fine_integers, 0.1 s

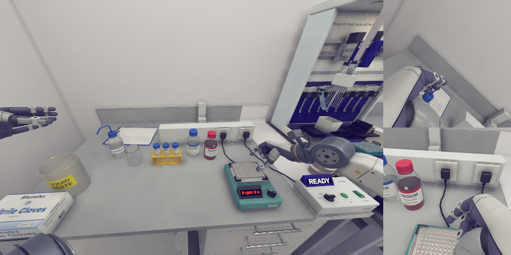R 585 -49 149, -17 56 -81, 95 31 1, 45, tips 15 5 125, 15 86 125, 6 44 74, -10 41 66, -22 39 60. L 273 549 369, 87 -43 -24, -43 -90 7, 96, tips 15 12 123, 21 -106 124, 4 -106 125, -13 -107 122, -28 -104 102. Base. Camera 133 37 527, 79 35 -51, 40 -92 0
58479,-4906,14870,-15214,-21055,-5038,4473,1509,510,12464,1494,8612,12531,612,4354,7379,-988,4068,6557,-2153,3870,5990,27275,54944,36855,22042,-4289,16968,9600,1501,1196,12309,2112,-10563,12425,400,-10617,12531,-1257,-10692,12153,-2816,-10436,10223,0,0,0

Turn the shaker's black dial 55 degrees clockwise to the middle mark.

56010,-7601,14814,-16596,-19709,-5899,2982,1509,1710,12464,1494,7412,12531,614,4355,7390,-990,4072,6556,-2128,3863,5992,27257,54904,36882,22046,-4289,16971,9600,1500,1195,12310,2112,-10563,12425,400,-10616,12531,-1257,-10692,12153,-2816,-10435,10223,6,-18,1
